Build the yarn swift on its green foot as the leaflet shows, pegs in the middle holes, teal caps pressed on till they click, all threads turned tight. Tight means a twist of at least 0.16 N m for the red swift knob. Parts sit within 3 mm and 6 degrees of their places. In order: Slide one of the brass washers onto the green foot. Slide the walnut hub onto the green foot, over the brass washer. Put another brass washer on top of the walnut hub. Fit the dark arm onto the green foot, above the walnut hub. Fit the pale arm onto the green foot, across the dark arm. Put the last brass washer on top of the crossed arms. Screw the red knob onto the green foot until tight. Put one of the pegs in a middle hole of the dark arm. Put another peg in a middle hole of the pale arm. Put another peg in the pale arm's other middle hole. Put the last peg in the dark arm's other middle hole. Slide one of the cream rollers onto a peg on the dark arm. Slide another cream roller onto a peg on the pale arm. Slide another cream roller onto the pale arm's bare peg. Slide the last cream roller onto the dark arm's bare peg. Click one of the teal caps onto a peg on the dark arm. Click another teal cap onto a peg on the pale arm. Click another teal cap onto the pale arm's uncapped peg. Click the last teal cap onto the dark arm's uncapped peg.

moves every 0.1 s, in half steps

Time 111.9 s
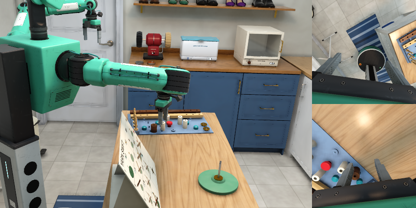C522 R514681642501600500458500409052e527601555 L404601752500600500580500440110e317561744

R447518590
R461524568
R477528543
R491522518
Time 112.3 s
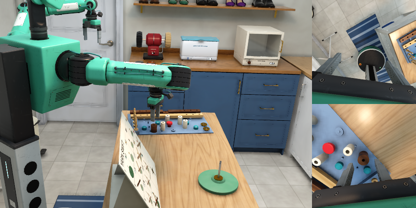C522 R505685657501600500458500409052e530604572 L404601753500600500580500440110e317561744

R498510506
hold
hold
hold
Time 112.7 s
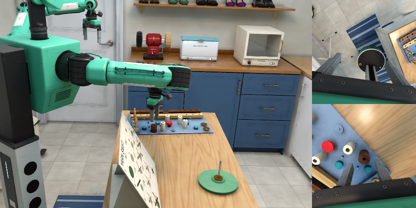C522 R504686658501600501458501409052e530604573 L404601752500600500580500440110e317561744

hold
hold
hold
R503502500
hold
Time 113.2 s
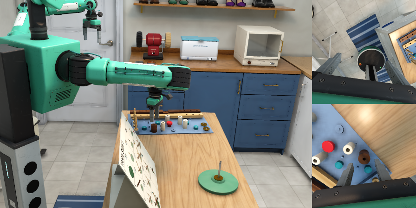C522 R504686658501600501458501409052e530604573 L404601752500600500580500440110e317561744

hold
hold
R503524502
R502544501
R503558500
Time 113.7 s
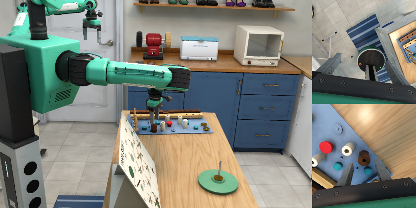C522 R504690658501600500458501409052e530606574 L404601752500600500580500440110e317561744

R503558500502500501500
R502550501
R502538501e500502517
R503522502
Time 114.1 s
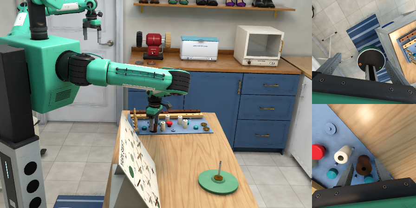C522 R504700658500600501458501409052e529610576 L404601752500600500580500440110e317561744

hold
hold
R503504500500500500460
R503504500500500500460
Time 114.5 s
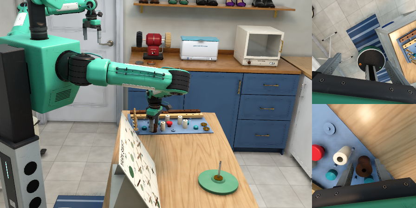C522 R504701658500600501458501409051e529610576 L404601752500600500580500440110e317561744

R503504500500500500460
R504504501500500500466
hold
hold
R502504501
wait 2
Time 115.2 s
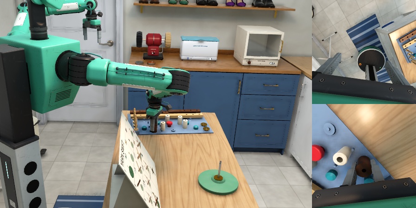C522 R504701658501600501458501409033e529610576 L404601752500600500580500440110e317561744

R503476502
R506448499
R515426484
R525426464
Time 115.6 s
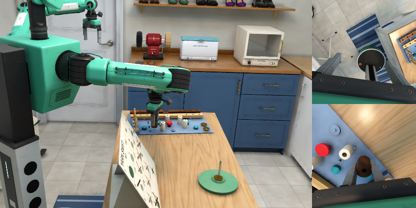C522 R505691656501600501458502409033e530606572 L404601752500600500580500440110e317561744

R540436440
R551462423
R558480413
R559490412
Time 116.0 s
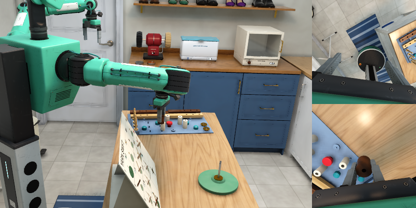C522 R514680641501600502458502409033e526602552 L404601752500600500580500440110e317561744

R559494412
R560494410
R559494409
R559496409
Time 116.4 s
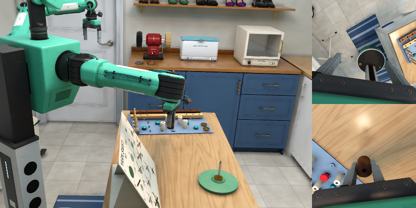C522 R526678621501600502458502409033e519601532 L404601752500600500580500440110e317561744

R560496407
R559494412499500502500
R560494410
R560496410e448506433 Le472504497
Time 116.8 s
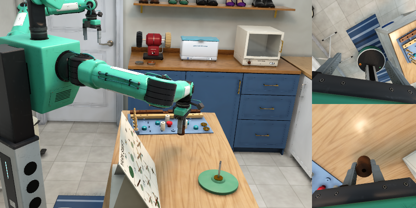C522 R538676601500600501458501409033e509601517 L404601752500600500580500440110e317561744

R559494409
R559494412
R560496407
R560496410
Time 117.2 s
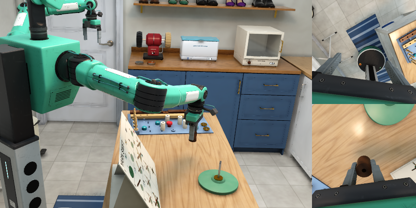C522 R550674582500600502458502409033e501602507 L404601752500600500580500440110e317561744

R560494407e456508459
R562494409e459508461
R560496410e464506468
R559496409e469506474
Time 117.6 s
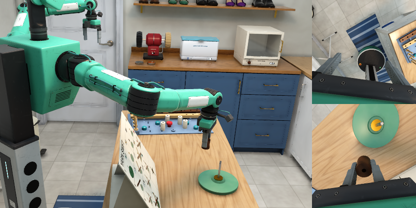C522 R562672562500600502458502409033e496603502 L404601752500600500580500440110e317562744

R558496413e474504478
R556500417e480500483
R543512437e484500485
R528518463e482504487
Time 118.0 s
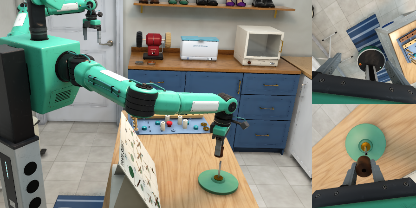C522 R572671545500600502458502409033e495603501 L404601752500600500580500440110e317562744

R515516484
R508510496
hold
hold
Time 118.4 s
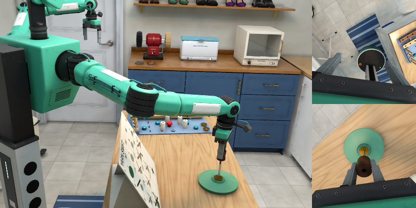C522 R573673543501600501458501409033e495603502 L404601752500600500580500440110e317561744

hold
R504510501
R504516501
R504518501
R504516501
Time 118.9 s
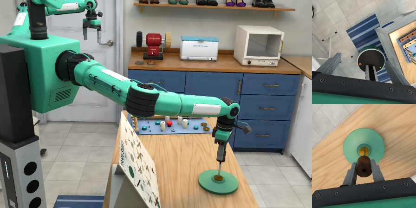C522 R573675542500600501458501409033e495603502 L404601752500600500580500440110e317561744

R503516500
R502516501
R503516502
R504514501
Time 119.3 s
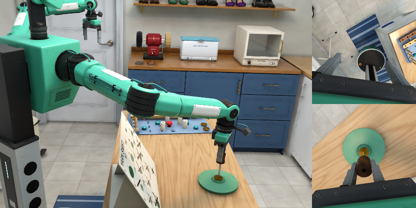C522 R573677543501600501458501409033e496603502 L404601752500600500580500440110e317561744

hold
hold
hold
R504528501
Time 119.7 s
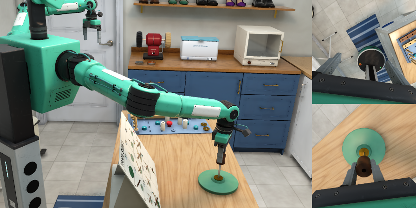C522 R573678542501600501458501409033e496603502 L404601752500600500580500440110e317561744

R504554501
R504570501
R504570501e492504494
R502562501e495506494
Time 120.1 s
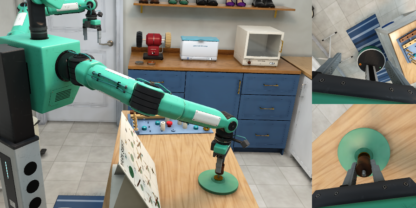C522 R573691543500600501458501409033e499603505 L404601752500600500580500440110e317561744

R503550500500500500517e493500492
R503530500e487502488
hold
hold
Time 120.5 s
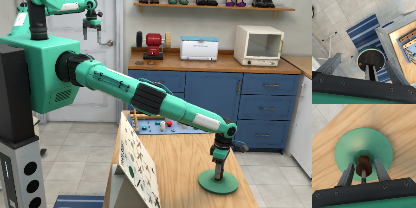C522 R573695543501600501458501409050e501603507 L404601752500600500580500440110e317562744

R503508500
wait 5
R504508501
hold
hold
hold
R503478502
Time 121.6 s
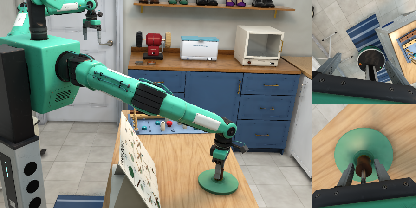C522 R573695542501600501458501409050e501603507 L404601752500600500580500440110e317562744

R503446502
R504416505
R504406511499500502503e461504465
R505418544
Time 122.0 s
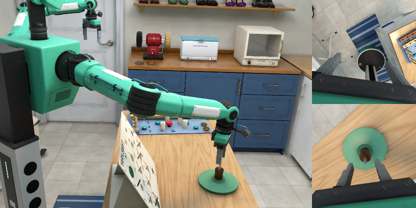C522 R573676544501600501458501409053e497603503 L404601752500600500580500440110e317561744

R508444579
R509478604499502502500
R507502613
R506514618502502501500
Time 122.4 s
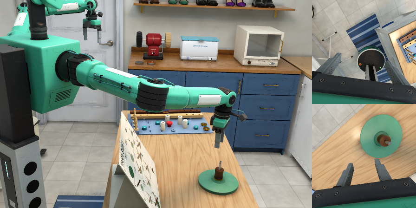C522 R574671566500600500457500410053e504601510 L404601753500600500580500440110e317561744

R506518615502502501500
R507520613500504500500
R507520613
R506520618
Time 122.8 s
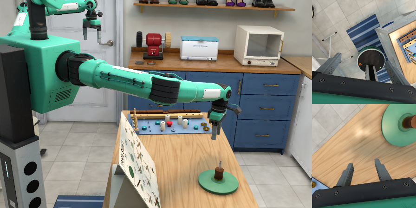C522 R575674590500600500455500411053e514601524 L404601752500600500580500440110e317561744

R507518616502502501500
R506518615e533492565 Le475502496
R507518613501502498500
R507518613501502498500
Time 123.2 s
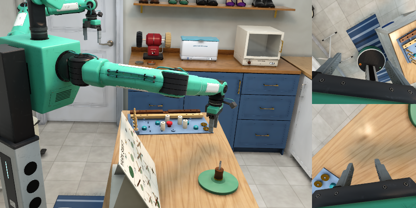C522 R576677615500600501454501411053e523600542 L404601752500600500580500440110e317561744

R505520612500502500500
R507518616500502500500
R507520616500502500500
R506520615500502500500
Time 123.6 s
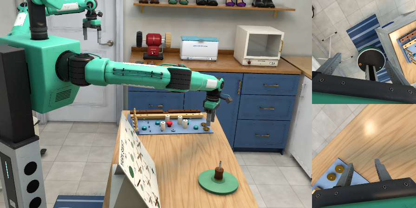C522 R577680639500600501452500412053e529602563 L404601752500600500580500440110e317561744

R506520615500502500500e508498596
R508518612e502496600
R508520606501502498500
R507526580
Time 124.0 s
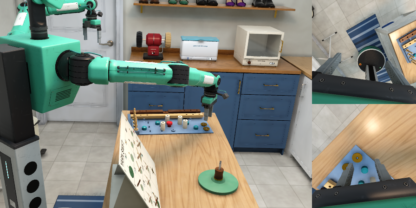C522 R577683662500600501451501413053e529605587 L404601752500600500580500440110e317561744

R505530549
R507522523
hold
hold
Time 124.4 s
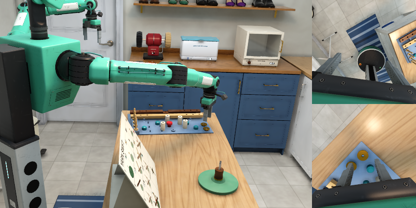C522 R578686666500600501451501413053e528608594 L404601752500600500580500440110e317561744

hold
R505526506
R507548508
R507564508
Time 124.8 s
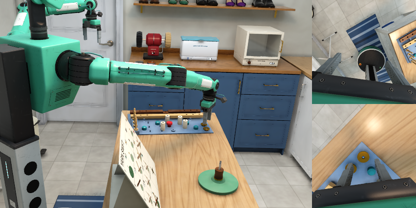C522 R578692667501600501451501413053e528611596 L404601752500600500580500440110e317561744

R506564505
R506558502
R506544502
R505526504
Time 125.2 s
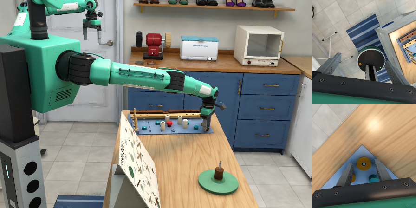C522 R578702667500600501451501413053e526617600 L404601752500600500580500440110e317561744

R504512501
hold
R506506502500500500460
R508506503500500500460
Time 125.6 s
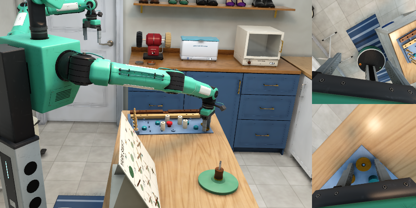C522 R578702667501600501451501413040e526617600 L404601752500600500580500440110e317561744

R506506502499500502460
R506506502499500502490
R505506504500500500490
R505506504500500500490
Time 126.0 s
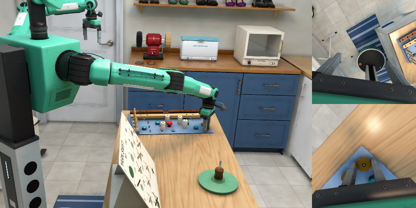C522 R578702667501600501451501413036e526617600 L404601752500600500580500440110e317561744

hold
hold
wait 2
R505480496
R505458484
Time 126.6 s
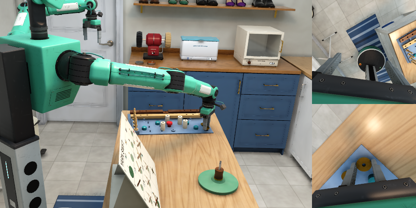C522 R578699667501600501451501413036e526616599 L404601753500600500580500440110e317561744

R506454449
R503466417
R502474398
R500480397
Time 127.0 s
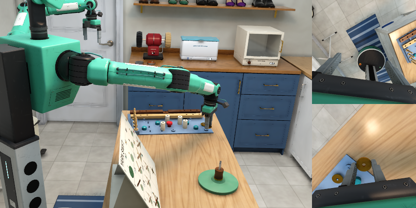C522 R577691648501600501451501413036e529609580 L404601752500600500580500440110e317561744

R502484398e499464386
R502484398e492466388
R501484396e485470388
R501484396
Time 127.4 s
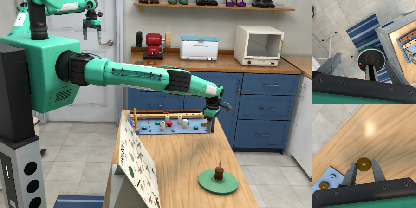C522 R576686626501600501451501413036e528604558 L404601752500600500580500440110e317561744

R501484396
R501484396
R500484397
R500484397
